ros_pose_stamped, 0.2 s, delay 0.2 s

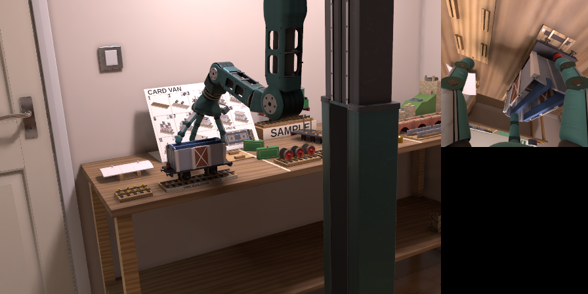R 279 -298 115, 33 6 -94, -11 99 2, 148, tips 0 -85 152, 74 43 152, -75 43 151. Base. Camera 448 1103 436, -16 -96 -24, -98 18 -7
pose: {position: {x: 0.2790, y: -0.2977, z: 0.1151}, orientation: {x: -0.053, y: 0.984, z: 0.020, w: 0.169}}
gripper: {position: 0.1478}
thumb: {thumb_x: 0.0000, thumb_y: -0.0846, thumb_z: 0.1522}
index: {index_x: 0.0739, index_y: 0.0427, index_z: 0.1517}
middle: {middle_x: -0.0750, middle_y: 0.0433, middle_z: 0.1514}
base: {forward: 0.0000, left: 0.0000, turn_left: 0.000}

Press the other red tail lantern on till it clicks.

pose: {position: {x: 0.2799, y: -0.2971, z: 0.0998}, orientation: {x: -0.054, y: 0.982, z: 0.013, w: 0.180}}
gripper: {position: 0.1399}
thumb: {thumb_x: 0.0000, thumb_y: -0.0845, thumb_z: 0.1522}
index: {index_x: 0.0699, index_y: 0.0407, index_z: 0.1546}
middle: {middle_x: -0.0659, middle_y: 0.0383, middle_z: 0.1554}
